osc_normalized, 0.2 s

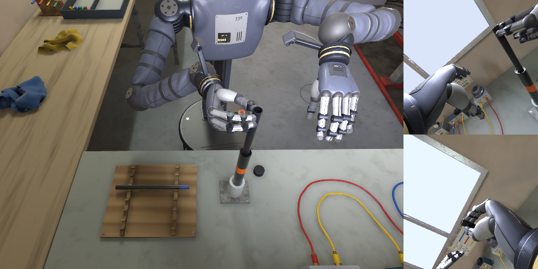R 655 -86 1175, 64 73 24, 76 -65 -1, 13, tips 15 33 124, 24 61 126, 6 61 125, -10 41 59, -20 39 54. L 653 75 1111, 47 -16 -87, -82 28 -50, 96, tips 15 12 123, 21 -106 124, 4 -106 125, -13 -107 122, -28 -104 102. Base. Camera 927 -222 1530, -56 7 -83, 14 99 -1

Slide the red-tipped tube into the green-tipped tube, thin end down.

[0.002, 0.000, -0.245, 0.000, 0.000, 0.000, 1.00, 0.000, 0.000, 0.000, 0.000, 0.000, 0.000, 0.000, 0.000, 0.000, 0.000, 0.000, 0.000, 0.000, 0.000, 0.000, 0.000, 0.000, 0.000, 0.000, 0.000, 0.000, -1.00, 0.000, 0.000, 0.000, 0.000, 0.000, 0.000, 0.000, 0.000, 0.000, 0.000, 0.000, 0.000, 0.000, 0.000, 0.000, 0.000, 0.000, 0.000]
